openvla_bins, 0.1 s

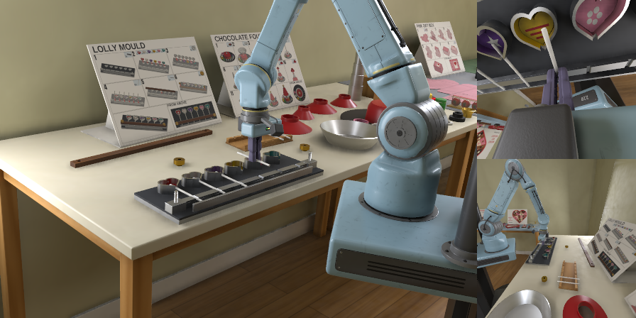R 38 -7 1359, -1 96 28, 71 -19 68, 4. Base. Camera 1303, 7 -94 -34

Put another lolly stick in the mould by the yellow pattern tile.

128 132 126 128 128 128 4 128 128 128
